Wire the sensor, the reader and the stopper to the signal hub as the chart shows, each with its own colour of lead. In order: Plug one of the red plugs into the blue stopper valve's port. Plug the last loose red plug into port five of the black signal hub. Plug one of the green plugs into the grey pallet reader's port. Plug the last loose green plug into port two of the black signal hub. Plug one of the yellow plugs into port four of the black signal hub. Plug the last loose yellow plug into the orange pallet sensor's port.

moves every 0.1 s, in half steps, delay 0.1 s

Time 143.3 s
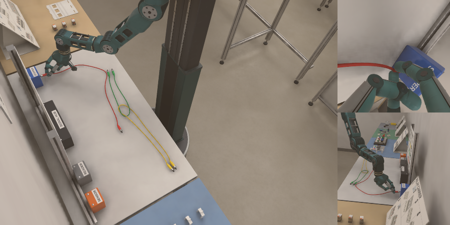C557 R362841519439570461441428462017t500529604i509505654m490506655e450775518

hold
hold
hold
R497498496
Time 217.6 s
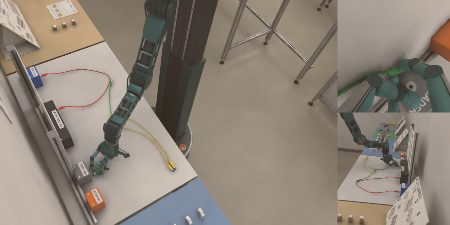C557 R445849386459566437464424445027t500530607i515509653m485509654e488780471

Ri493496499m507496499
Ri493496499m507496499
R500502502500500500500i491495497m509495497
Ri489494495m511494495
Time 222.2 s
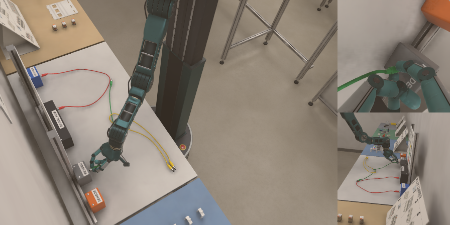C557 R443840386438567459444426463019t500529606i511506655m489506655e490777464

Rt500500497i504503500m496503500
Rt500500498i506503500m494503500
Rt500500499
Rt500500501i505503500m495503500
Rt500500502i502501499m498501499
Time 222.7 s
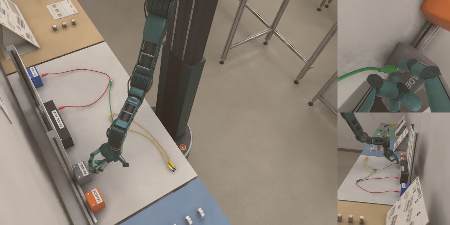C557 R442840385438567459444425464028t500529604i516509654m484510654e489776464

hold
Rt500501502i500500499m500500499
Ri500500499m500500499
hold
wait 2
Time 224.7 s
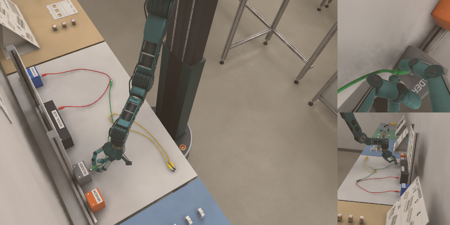C557 R446843389439569460442428462029t500530606i517510653m483510653e491778466

R500500500
hold
Ri491495500m508495500
Rm509495500
Rm509495500
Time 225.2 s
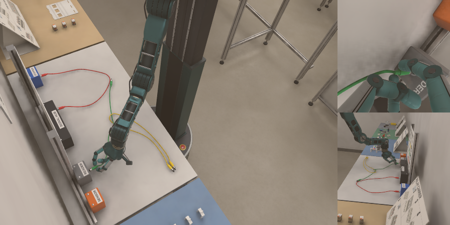C557 R446844389440570461442428462025t500530606i514508653m486508653e491778467

Ri495497499m507496499
Ri492495498m510494497
Ri489494496m513492494
Ri486492494m516491492
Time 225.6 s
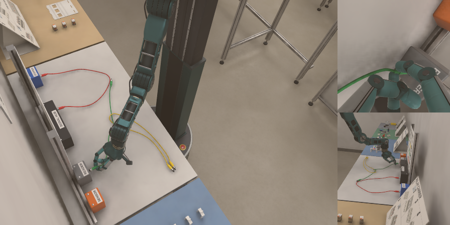C557 R446844389440570461442428462019t500530607i510506654m490506655e491778467

Rt500499499i484491491m517490490
Ri484491490
Ri486492491m516491490
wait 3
R500494498
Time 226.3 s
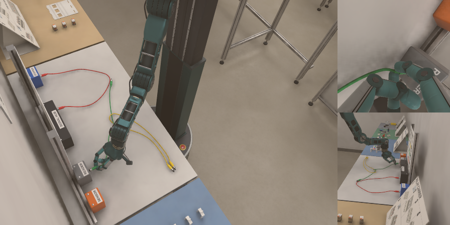C557 R446844389440570461442428462017t500529606i509505654m490506655e491778467

R501486496
R501482494
R501484494
R497488494
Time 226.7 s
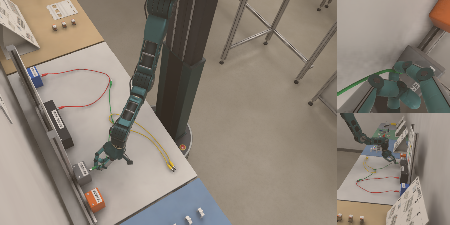C557 R447841389440570461442428462017t500529606i509505654m490506654e491778466

R495494493
R490498492
R486498489
R481498487i497498497m504498496
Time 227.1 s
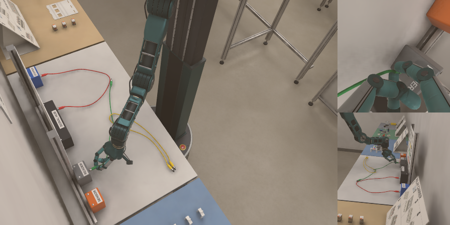C557 R447841388440570461441429461017t500529606i509505654m490506654e491778466

R478498484t500501501i496498496m505497495
Ri494497495m507496495
Ri493496496m510494494
R491498496t500499498i491495496m512493494
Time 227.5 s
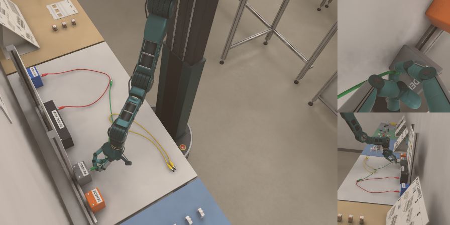C557 R445841387440570461441429461018t500530607i509505652m490506652e490777464

R498496498i489494497m513493495
R502498502
R507498505
hold
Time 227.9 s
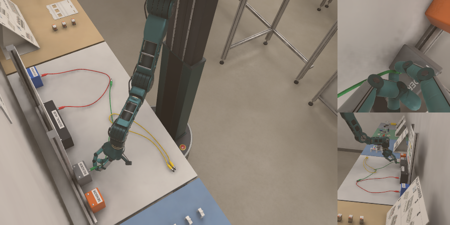C557 R446840388440570461442428462017t500529604i510505654m490506654e491778466

R505500503t500501501i497498498m503498498
Ri496497496m506497496
Rt500501502m507496495
Ri494497495m509495493
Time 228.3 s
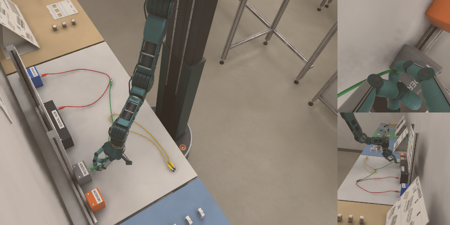C557 R446840388440570461442428462019t500530606i510506654m490506654e491778466

Ri491495494m511494493
Rt500499498i503502498m496502498
Ri508505499m492505499
Ri508505499m492505499
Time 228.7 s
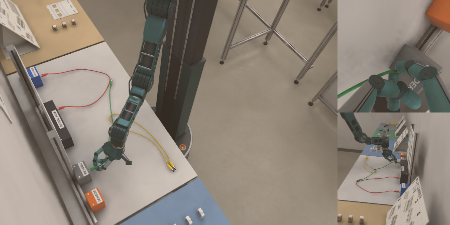C557 R446840388440570461442428462021t500529605i513507652m488507651e491778466

Ri510506501m489506501
Ri504502501m495503501
Rt500500501i500500501m498501501
hold
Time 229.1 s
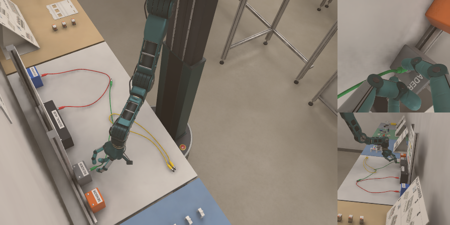C557 R447840388440570461442428462034t500529604i521512653m480512652e491778466

Rt500501502
hold
hold
R507478507500502500500
R516456517500504500500
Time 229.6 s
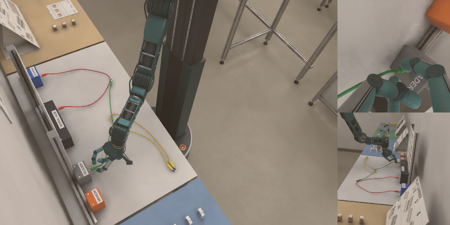C557 R446840388440570461442428462032t500530607i519511653m481511652e491778466

R516458540500516500500
R508474562500528502500
R502488573500536502500
R499496576500538502500
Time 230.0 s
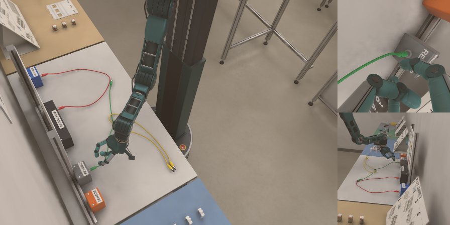C557 R449833396436570467438428468032t500530607i519511653m481511652e494782472

R498502574500540502500
R498504574502540502500
R498502574502538502500
R497500576500538502500
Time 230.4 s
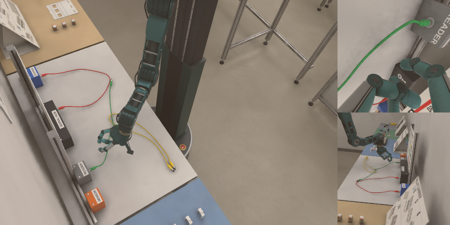C557 R449833412429569487432428486032t500530607i519511653m481511652e496785480

R497500576500540502500
R496502574500540502500
R496502574502538502500
R496502574502538500500
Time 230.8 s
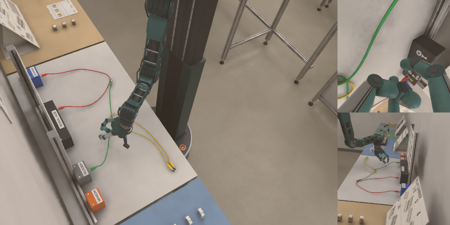C557 R448833428427568507432427505032t500530607i519511653m481511652e498787487

R496502574500540500500
R496502574500540502500
R496502574500538502500
R496500574502538502500
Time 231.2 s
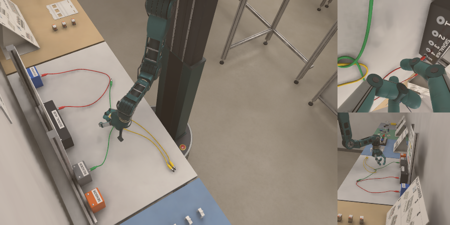C557 R448833444432568527436427524032t500530607i519511653m481511652e499789494

R497500576502538502500
R496502574500538502500
R494502575500540502500
R494500575502540502500
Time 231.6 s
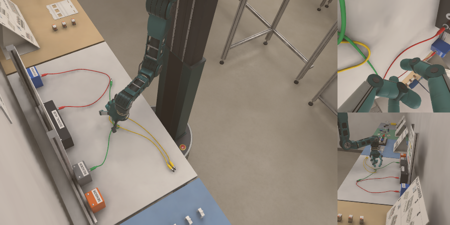C557 R447834462443567547447426541032t500530607i519511653m481511652e501790501

R495500576502538502500
R497502576500538502500
R497502576500538502500
R494500575502538502500
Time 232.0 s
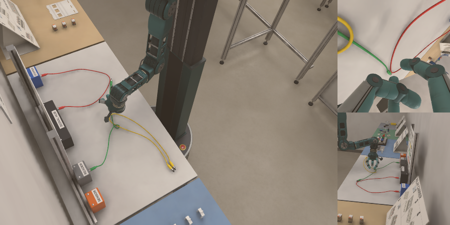C557 R447834477456567560459426553032t500530607i519511653m481511652e502790505

R494500575502538502500
R494502575500538502500
R495502576500538502500
R495502576502538502500
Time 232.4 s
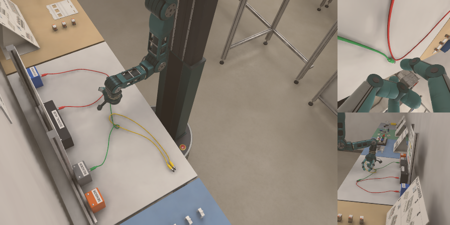C557 R446834495476566571478425563032t500530607i519511653m481511652e505790509

R495502576502538502500
R494508573502538500500
R496528552500526500500
R497546525500512502500
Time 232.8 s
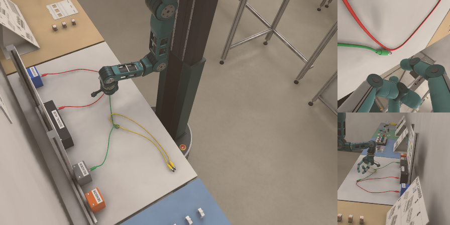C557 R446835509494566575494425565032t500530607i519511653m481511652e506790509

R502536508
hold
R500500498500500500500
hold
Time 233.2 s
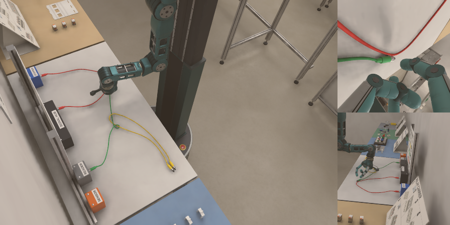C557 R446841512497565576498424565032t500530607i519511653m481511652e506790509

hold
R500500500
hold
hold
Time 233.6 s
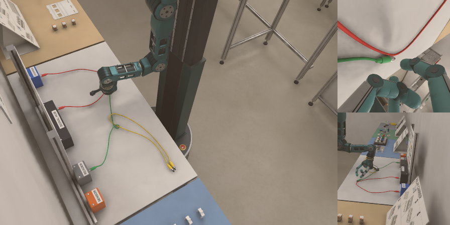C557 R445841512498565576498424565032t500530607i519511653m481511652e506790509

R508516500500498500500
R515530503500496500500
R513534504500496500500
R508526500
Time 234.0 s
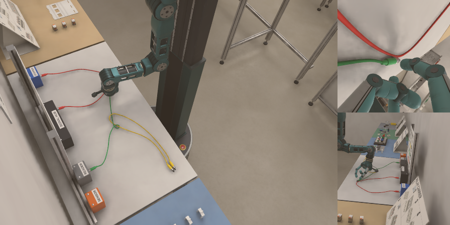C557 R447845512496565576497424565032t500530607i519511653m481511652e507790510

R510518500500500500500
R515510501500504500500
R516506501500506500500i500500499
R518506500500506500500
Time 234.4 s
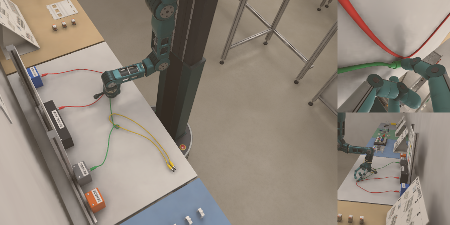C557 R450848512497565576498424565034t500530607i521512653m481511652e509790510

R519504502500506500500i497498498
R515502503500508498500i494496497
R504502501i491495496
R494502499i489494496
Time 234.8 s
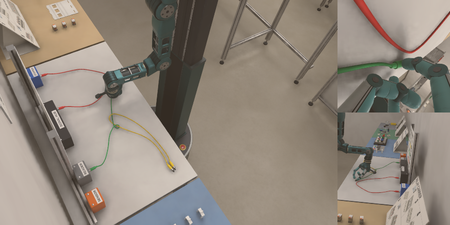C557 R452848513501565576501424565033t500530607i520511652m481511652e510790511

Ri489494497
Ri498499501
Ri505503503
Ri507504503
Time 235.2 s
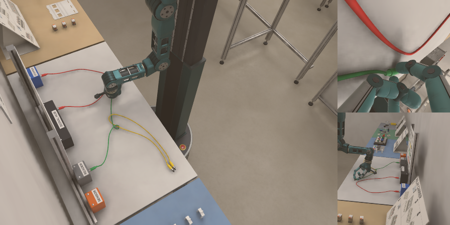C557 R451849512501565576500424565027t500530607i512507650m481511652e509790510

hold
Ri503502501
hold
R500498498500502500500
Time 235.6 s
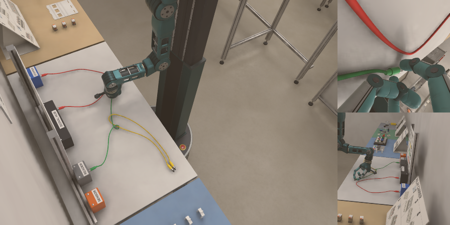C557 R451849513501565576500424565032t500530607i518510652m481511652e509790510

R499494496500504500500
R499498494500506500500
R499504494500506500500
R499504496500504500500
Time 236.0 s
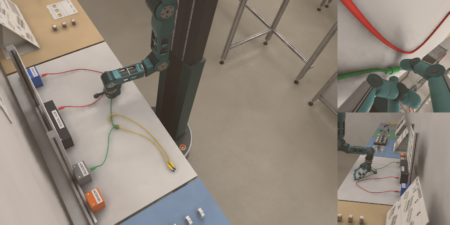C557 R451849512504565576503424565032t500530607i518511653m481511652e508790510

hold
hold
R500500500
R500500500500502500500
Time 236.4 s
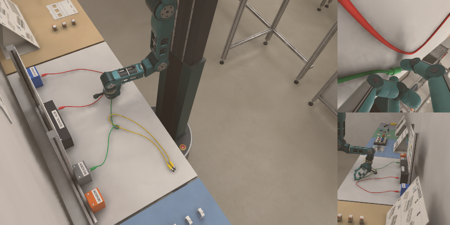C557 R451849511504565576503424565032t500530607i518511653m481511652e507790510

R500502500500506500500
R498502500500508500500
hold
R500500500500502500500
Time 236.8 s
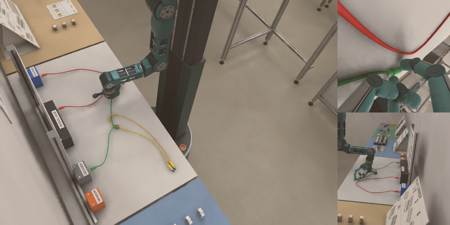C557 R451849511507565576506424565032t500530607i518511653m481511652e507790509

hold
hold
Ri494497501m506497501
hold
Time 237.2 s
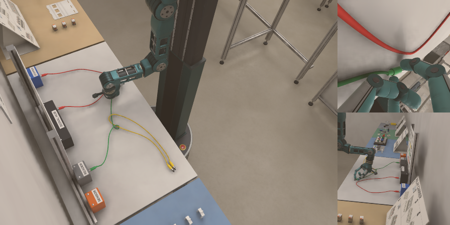C557 R451849511508565575506424565032t500530607i518511653m481511652e506790509

hold
Ri494496499m507496499
Ri492495498
Ri492495498m505497499
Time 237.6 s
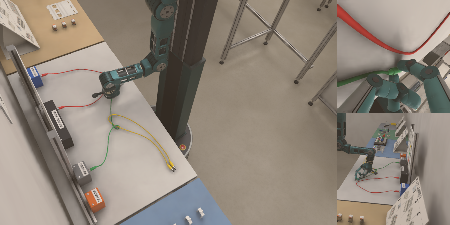C557 R451849511508565576506424565023t500530607i513508654m487507653e506790509

Ri491495497m507496498
Ri489494495m509495497
Ri488493493m510494496
Rm511494495
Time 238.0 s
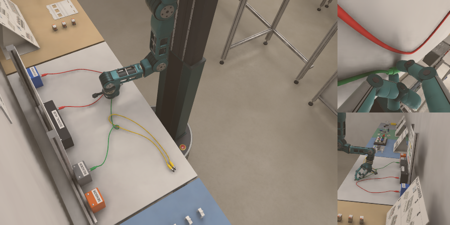C557 R451849511507565576506424565021t500530607i512507655m488507654e506790509

Ri488493493m512493493
Rt500499498
R500502500
R500496500
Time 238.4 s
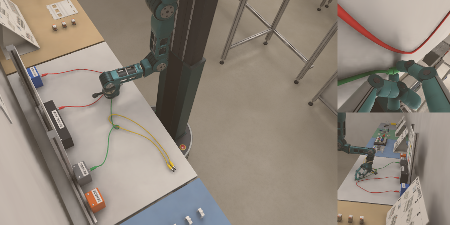C557 R451849511508565576506424565020t500529606i512507654m489506654e506790509

R500482500
R500450500
R500428500
R500444500
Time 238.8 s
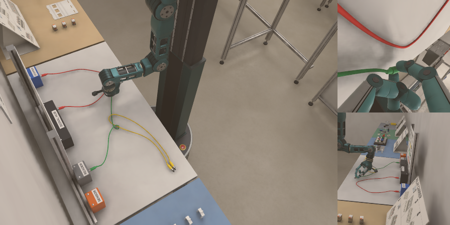C557 R451842511507565575506424565020t500529605i512507654m489506654e507790509

hold
R500496500
hold
R497500496500498500500
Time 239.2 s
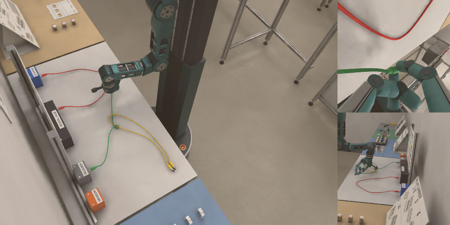C557 R451837511508565575506424565020t500529605i512507654m489506654e507790509

R491498485500484500500
R483496475500470500500
R479494467500462500500
R477492466500460500500
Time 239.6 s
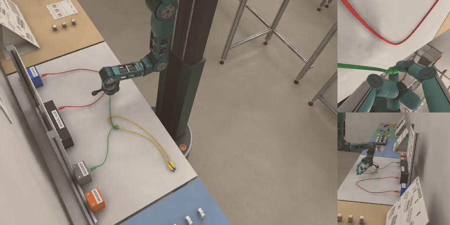C557 R449836508497565576497424565020t500529605i512507654m489506654e506790509

R477492466500460500500
R477494468500462500500
R477494468500462500500
R477494468498462500500
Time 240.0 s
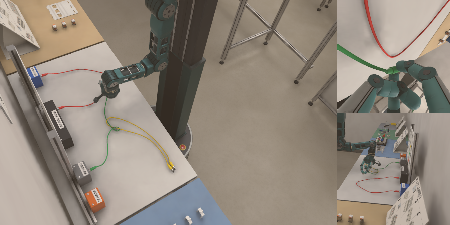C557 R443835500473565571477424561020t500529605i512507654m489506654e506790509

R477494468498460500500
R479494467500460500500
R479494467500460500500
R479494465500462500500
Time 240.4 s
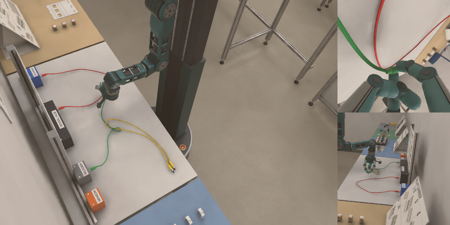C557 R437833493454565560461424552020t500529605i512507654m489506654e507790510

R479494465500462500500
R479494465500460500500
R481494465500460500500
R481494465500462500500
